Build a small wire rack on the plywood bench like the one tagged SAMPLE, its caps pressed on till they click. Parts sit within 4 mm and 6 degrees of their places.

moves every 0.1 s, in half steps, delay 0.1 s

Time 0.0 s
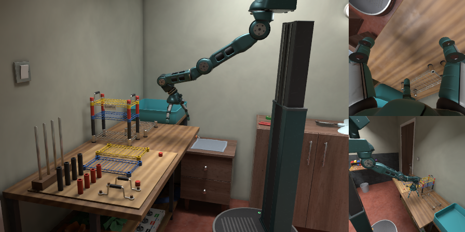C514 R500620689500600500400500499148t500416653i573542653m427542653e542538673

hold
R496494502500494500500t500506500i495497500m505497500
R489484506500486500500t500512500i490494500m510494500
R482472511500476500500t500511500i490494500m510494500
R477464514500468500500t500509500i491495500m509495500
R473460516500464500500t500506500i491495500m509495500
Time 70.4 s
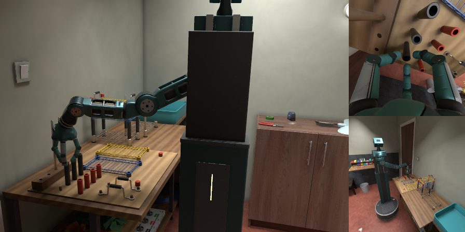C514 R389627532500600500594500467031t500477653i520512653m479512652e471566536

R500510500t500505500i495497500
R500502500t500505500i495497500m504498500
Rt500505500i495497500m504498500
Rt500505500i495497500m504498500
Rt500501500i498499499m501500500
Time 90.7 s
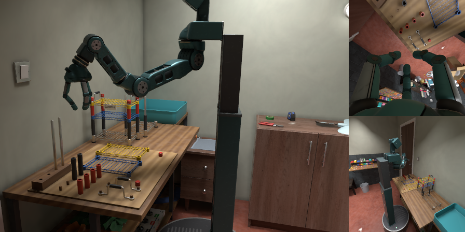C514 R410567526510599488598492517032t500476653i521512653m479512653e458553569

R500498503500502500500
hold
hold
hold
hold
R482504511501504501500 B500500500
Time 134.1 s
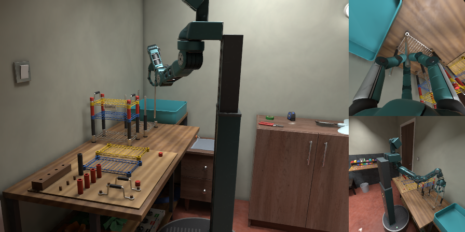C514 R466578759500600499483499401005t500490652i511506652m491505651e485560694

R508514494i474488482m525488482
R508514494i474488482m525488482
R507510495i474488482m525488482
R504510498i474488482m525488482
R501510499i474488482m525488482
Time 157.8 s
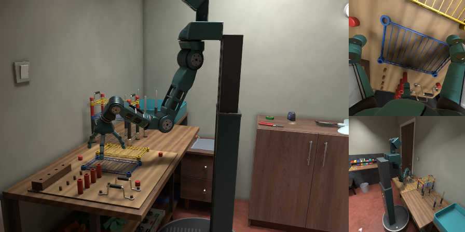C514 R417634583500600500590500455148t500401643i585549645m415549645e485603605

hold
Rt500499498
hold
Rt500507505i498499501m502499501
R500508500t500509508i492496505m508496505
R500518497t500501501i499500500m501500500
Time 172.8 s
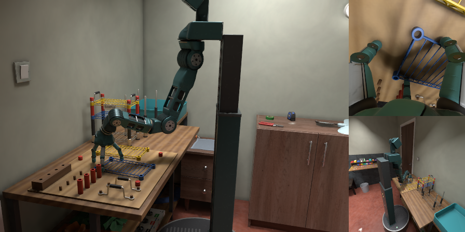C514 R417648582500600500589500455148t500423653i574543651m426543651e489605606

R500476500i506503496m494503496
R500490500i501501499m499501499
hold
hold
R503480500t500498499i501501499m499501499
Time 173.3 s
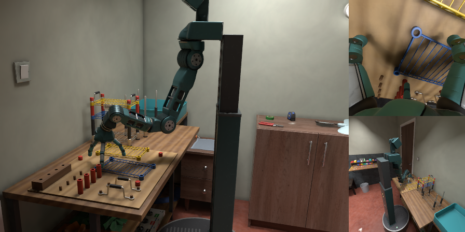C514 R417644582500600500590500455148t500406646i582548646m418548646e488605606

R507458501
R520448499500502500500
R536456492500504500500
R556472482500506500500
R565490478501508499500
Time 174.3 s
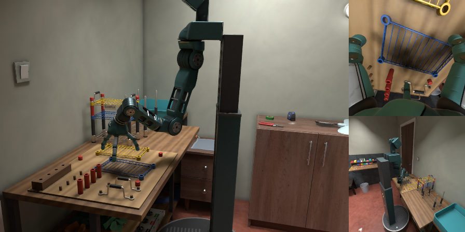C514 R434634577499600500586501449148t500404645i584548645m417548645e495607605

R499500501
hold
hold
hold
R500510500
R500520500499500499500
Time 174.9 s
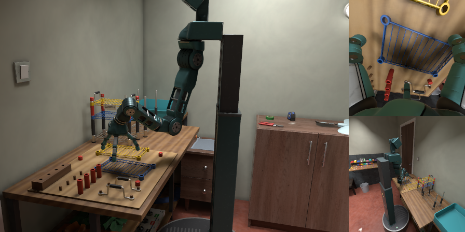C514 R434634577500600500586501449148t500404645i584548645m417548645e495607605

R501528499
R500534500
R500538500
R501540501
R500536500
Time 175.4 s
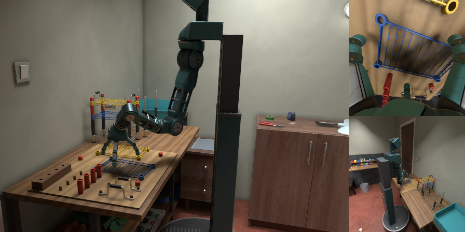C514 R434641577500600500586500449148t500404645i584548645m417548645e497608607

R500532500
R500524500
R500514500
R500506500
hold
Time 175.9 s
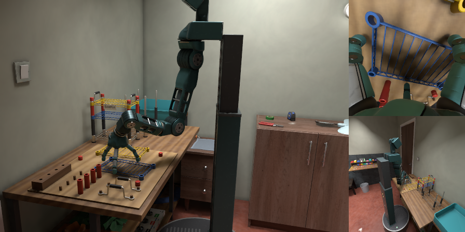C514 R434649577500600500586500449148t500404645i584548645m417548645e499609608

hold
hold
Rt500507504i495497504m504497503
R500500500t500513507i490494507m509495507
Rt500512506i489494507m510494507
Rt500509503i489494504m510494505
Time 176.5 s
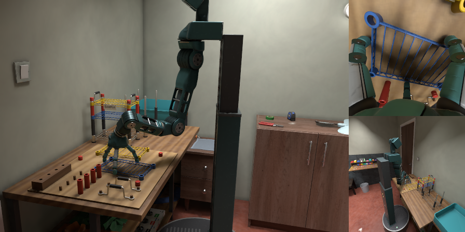C514 R434649577500600500586500449148t500413651i578545650m421545649e499609608

Rt500494497i496498501m508496502
Rt500504501i487493505m514492505
Rt500517504i472484507m529483507
Rt500528505i458475506m542476506
Rt500525505i458476506m542476506
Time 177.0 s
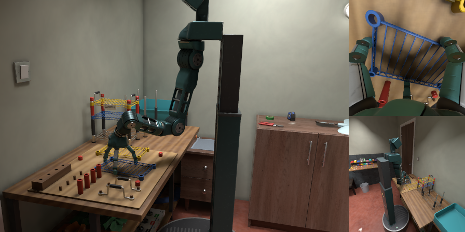C514 R434649577500600500586500449148t500417651i573542652m426543651e499609608

Rm543475506
Rt500522504m542476506
Ri460478505m542476506
Ri460478505m542476506
Ri460478505
Ri460479505
R500488500i460479505m543476506
R500464500i460480505m543476506
R494436510i460480505m543476506
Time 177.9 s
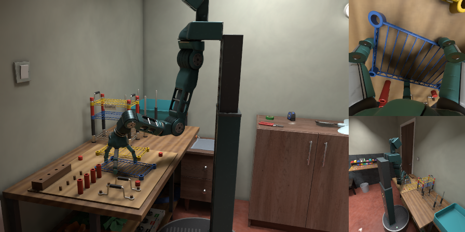C514 R434647577500600500586500449148t500419652i571541652m426543651e499609608

R487416526500502500500i460480505m543476506
R477410544500506500500t499521504i460481505m544476506
R468412560501508499500t499521504i460481505m544476506
R462418570501508499500t499521504i459482505m544476506
R458424575503508500500t499521504i459482505m544476506
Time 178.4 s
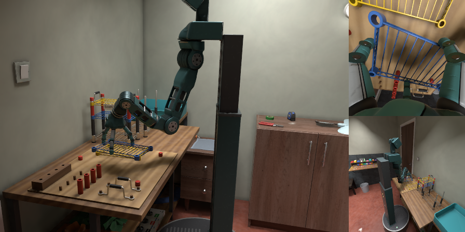C514 R428624589500600500584500445148t500419652i571541652m425543651e489605606

R457428579503508503500t499521504i459482505m544476506
R454432582503510503500t499521504i459483505m544476506
R453434584504510501500t499521504i459483505m545476506
R453436584506510502500t499521504i459483505m545476506
R453438584504510504500t499521504i459484505m545476506
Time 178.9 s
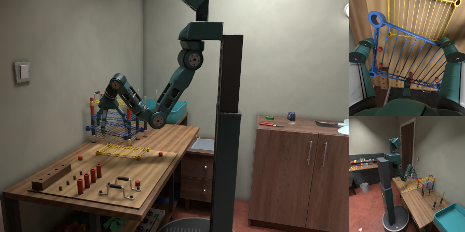C514 R416608608498600503579503439148t500419652i571541652m426543651e476600609

R453438584506510505500t499520504i459484505m545476506
R454436585506510505500t499520504i459484505m545476506
R457436585504512504500t499520504i459485505m545476506
R461436586504512504500t499520504i459485505m545476506
R467436588506514502500t499520504i459485505m546476506
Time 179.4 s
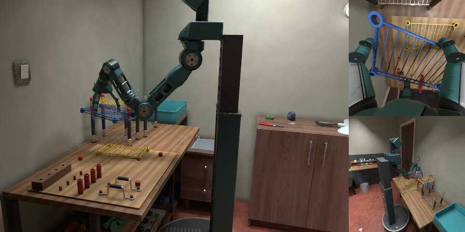C514 R404592631495600507573508432148t500419652i571541652m426543651e461590617

R474438592506516502500t499520504i459485505m546476506
R482440596504520501500t498520504i459486505m546476506
R495444599504520501500t498519503i460487504m547475506
R506448602506520500500t498519503i461488504m547475506
R516454602505520497500t498519503i461488503m548475506
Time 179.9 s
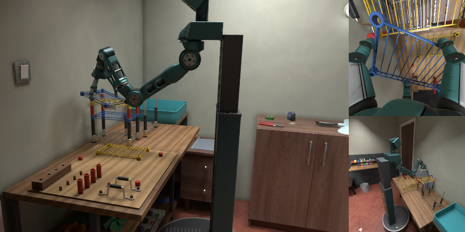C514 R398576656494599512558513420148t500420652i569540653m424544650e449577629

R526462603502520494500t498518503i462489503m548474506
R535470606499518492500t500521504i463479504m543475507
R539478607497516492500
R542486607493518493500
R545494606489522498500
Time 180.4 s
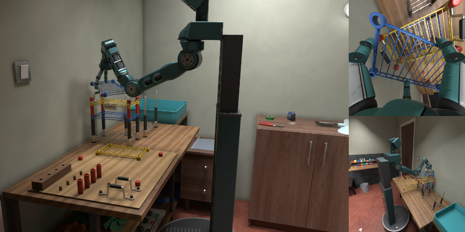C514 R403568684500599514537513408148t500420653i568539654m423544650e446567646

R546500605486528501500
R547504603486532504500i462478503
R553506600489534504500
R562506595492536503500
R571506589494536500500
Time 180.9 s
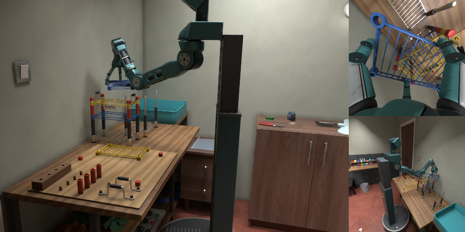C514 R416569711501600502510502400148t500421653i569540653m424544650e452561666

R579510583497536500500
R581518577499536501500
R582526573499536501500
R581534569500534500500
R578540566500532500500
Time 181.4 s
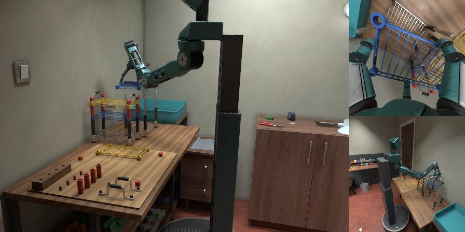C514 R436574732500600499477499403148t500421653i569540653m424544650e463561679

R567538557501526499500
R549530541501520499500
R528520525503512500500
R510508509i461478503m544476507
R501500501500500500500m544476507
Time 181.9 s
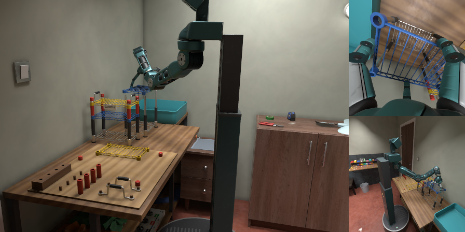C514 R449582744500600500459500409148t500421653i569540653m424544650e472564685

Rm544476507
Rm544476507
Ri461478503m544477507
Ri461478503m544477507
Ri461478503m544477507
Ri461478503m544477507
Ri461478503m544477507
Ri461478503m544477507
R500500500500498500500i461478503m544477507
R503502503499494499500i461478503m544477507
R503504503499492499500i461478503m545477507
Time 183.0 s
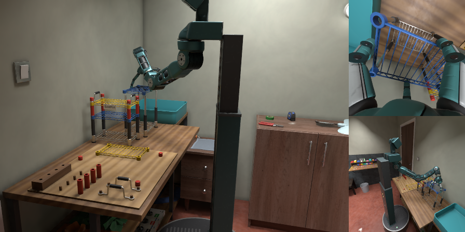C514 R449582744500600500460500409148t500421653i569540653m424544650e473564685

R503510503i461478503m545477507
R501514501i461478503m545478507
R500514500i461478503m545478507
R500508500i460478503m545478507
Ri460478503m545478507
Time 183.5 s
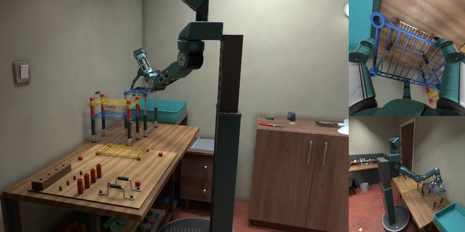C514 R450585745501600500463500407148t500421653i569540653m424544650e473566685

Ri460478503m545478507
Rt501520503i460478503m545478507
Rt501520503i460478503m545478507
R500510497t501513503i469484505m537483508
R500530497t501509502i475487505m531486508
R499548499t501505501i480490504m527489507
R500556500t501503501i483491504m523491507
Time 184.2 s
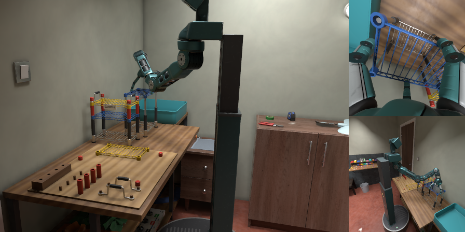C514 R450588745501600500463500407148t500420653i569540653m424544650e474568684

R500558500t501502501i485492504m521492507
R501558499t501501500i486493504m519494506
R501560499t501501500i487494504m518494506
R501560499t501500500i488494504m517495506
R500554500t501500500i488494503m516495505
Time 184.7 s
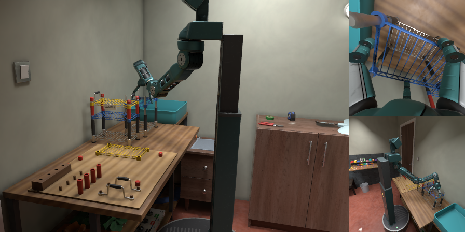C514 R450604745501600500463500407148t500419652i570541653m424544650e477575680

R500546500t501500500i488494504m514496505
R500530500t501500500m513497505
R501514499i490494503m514492505
hold
hold
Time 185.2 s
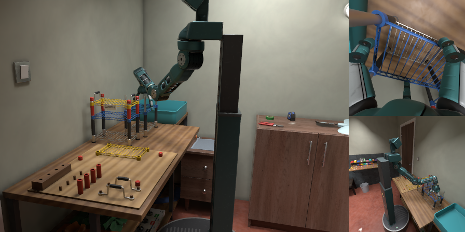C514 R450614745501600500463500407148t500418652i571541653m424544651e478579678

hold
R500498500500498500500t500498499i493496502m510494504
R501496499t500494498i501501499m502499501
R501492499500500500500t500490496i507504496m496502497
R501480499i508505496m495503497
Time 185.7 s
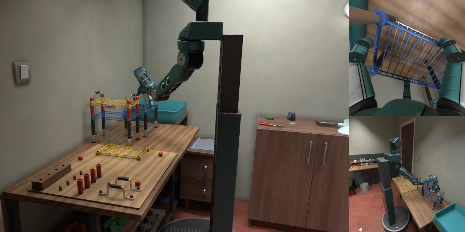C514 R450614745501600500464500407148t500414651i573542652m424544651e479579678

R500468500i507504496m495503497
R500476500i503502498m498501498
R499490499
hold
hold
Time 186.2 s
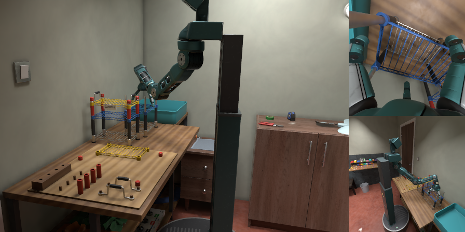C514 R450609744501600500463500407148t500408648i580546648m420546647e478578679

R499476499t500505503i498499502m500500501
R494448492500498500500t500511505i493496505m505497504
R476430476500492500500t500513504i489494504m509495505
R459428456499486499500i488493503m510494504
R442434438498482496500i491495501m509495502
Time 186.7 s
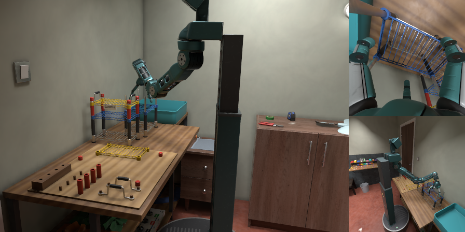C514 R446599741501600500467500406148t500419652i572542652m426543651e475575679

R433444430498480496500i490494500m509495501
R429452426498478496500t500501500i489494500m511494500
R427456425496478496500t500505500i490494500m511494500
R427460422496478496500t500510500i489494500m510494500
R427464422497476497500t500510500i489494500m511494500
